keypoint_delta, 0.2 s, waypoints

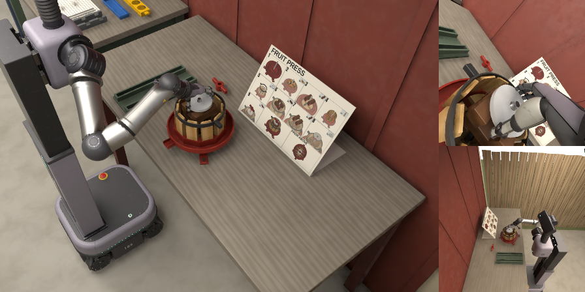R -79 1065 1098, 8 99 6, 73 -10 67, 81, tips 12 1 106, 18 97 99, 3 97 101, -11 94 99. Base. Camera 1245, 0 77 64, 100 0 0

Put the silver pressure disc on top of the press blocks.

R500508500507498508490501492t500532499i499483505m500491502r502496501 B500501500
